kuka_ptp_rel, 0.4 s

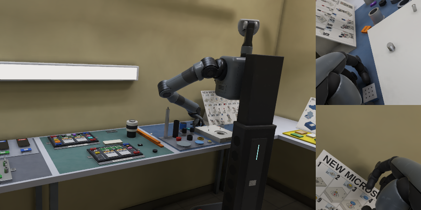R joints 29 34 -12 117 35 -97 23, 588 -209 324, -1 0 -100, 98 22 -1, 16, tips 17 24 108, 26 69 109, 6 44 75, -13 40 67. L joints 35 52 -80 109 38 -31 12, 437 48 2, 0 0 -100, -43 90 0, 20, tips 17 -21 107, 26 -72 109, 6 -44 75, -13 -40 66. Torso joints 699. Base. Camera -1288 1035 588, 91 -35 -21, -34 -94 8

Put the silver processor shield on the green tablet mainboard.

L: GRIP(11.6)
L: SET_thumb({thumb_x 0.0, thumb_y -3.6, thumb_z 0.0})
L: SET_index({index_x -0.6, index_y 7.0, index_z -0.2})
